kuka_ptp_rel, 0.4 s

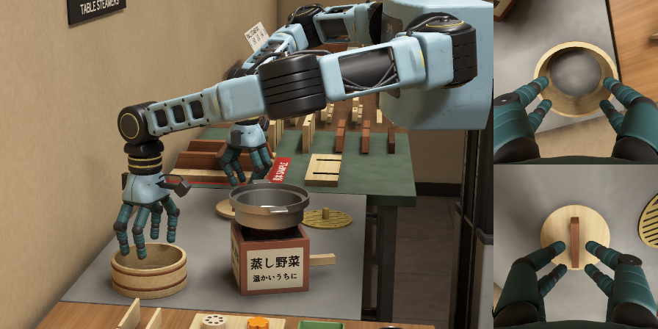R joints 81 61 -105 119 -105 73 94, 391 -223 928, 0 0 -100, -84 54 0, 25, tips 19 -21 131, 19 21 131, -19 21 131, -19 -21 131. L joints 84 25 -104 64 -88 73 98, 575 169 933, 0 0 -100, 51 86 0, 71, tips 19 44 131, 19 -44 131, -19 -43 131, -19 44 131. Torso joints 788. Base. Camera 424 1561 1471, -2 -96 -27, -100 2 -1

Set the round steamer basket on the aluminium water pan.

R: PTP_REL {A1 0.00, A2 0.02, A3 -0.01, A4 0.05, A5 -0.03, A6 0.00, A7 0.03}
R: GRIP(25.6)
L: PTP_REL {A1 -2.89, A2 -1.50, A3 -0.53, A4 -3.09, A5 -0.74, A6 -2.54, A7 -1.13}
L: GRIP(87.5)
L: SET_thumb({thumb_x 0.0, thumb_y 8.8, thumb_z 0.0})
L: SET_index({index_x 0.0, index_y -9.6, index_z 0.0})
L: SET_middle({middle_x 0.0, middle_y -9.6, middle_z 0.0})
L: SET_ring({ring_x 0.0, ring_y 8.7, ring_z 0.0})
